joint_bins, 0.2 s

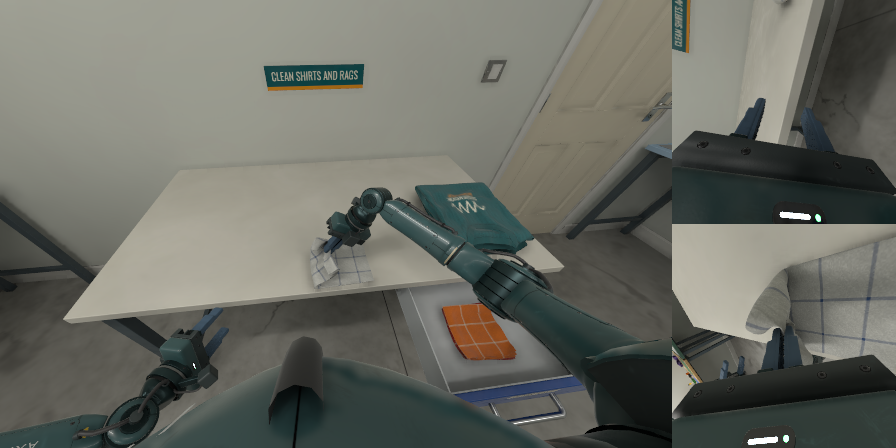R joints 49 21 -51 75 73 -73 33, 539 -42 884, 6 55 -83, 6 -83 -55, 3. L joints 34 70 -100 120 -61 -51 39, 373 238 845, 89 -28 -36, -38 -1 -92, 51. Torso joints 448. Base. Head -7 43. Camera 112 -10 1381, 73 -9 -68, -12 -99 0

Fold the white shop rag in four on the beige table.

119 134 137 122 142 134 106 0 128 128 128 128 128 128 128 118 128 128 128 128 128 128
